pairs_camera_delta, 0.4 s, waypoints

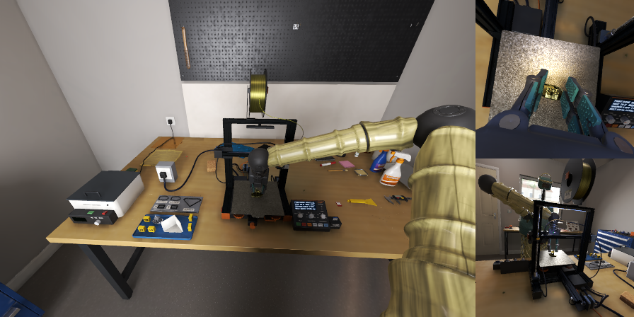R 101 138 820, 8 58 81, 98 10 -17, 36. Base. Camera 698, 0 -86 -52

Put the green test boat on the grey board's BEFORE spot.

position x=+0 y=-2 z=-1 grip=-18 | base forward=+0 left=+0 turn_left=+0.0
